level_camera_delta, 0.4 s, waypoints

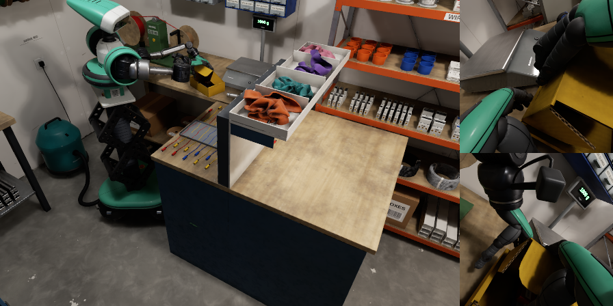R -196 1004 2123, 30 92 24, 71 -38 59, 92, tips 15 -5 125, 21 101 126, 4 104 126, -13 102 121, -28 100 105. L -179 1063 2203, -1 97 -25, -100 0 7, 96, tips 15 12 123, 21 -105 124, 4 -106 126, -13 -106 122, -28 -103 103. Base. Camera 1982, 1 63 78, 100 -1 0

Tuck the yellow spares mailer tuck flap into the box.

R507506505511501488497t501503501i500500500m500501500r500499500l500501499 L500500500500500500499t500500501i500502501m500500500r500500500l500499499 B500500500
